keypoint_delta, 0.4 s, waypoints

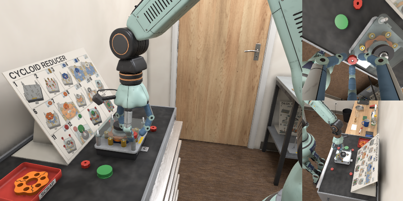R -51 330 577, 1 100 0, 16 0 99, 32, tips 0 -25 146, 20 13 146, -22 11 146. Base. Camera 1380, 0 37 93, 100 0 0

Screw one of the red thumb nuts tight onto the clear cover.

R500500500545500508455500492t500499501i501500500m500501500
